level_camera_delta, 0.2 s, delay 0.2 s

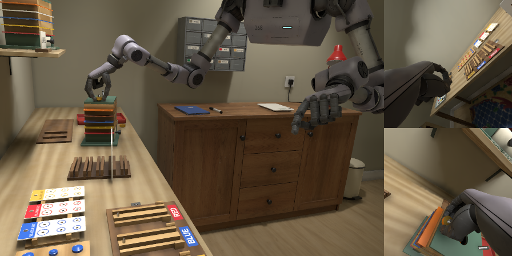R -349 204 1164, 0 100 0, -98 1 -18, 20, tips 16 29 124, 22 62 125, 5 66 125, -11 40 59, -27 38 54. L 287 176 642, -10 85 -51, 83 36 44, 0, tips 32 -78 94, 26 -110 121, 5 -40 64, -11 -38 59, -27 -36 54. Base. Camera 396, 1 26 97, 100 -5 0

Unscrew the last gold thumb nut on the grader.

R502499503499397500485t500519494i499492498m500491497r500501498l500501498 L499500500500500500500t500500500i500501500m500500501r500500500l500500500 B500500500
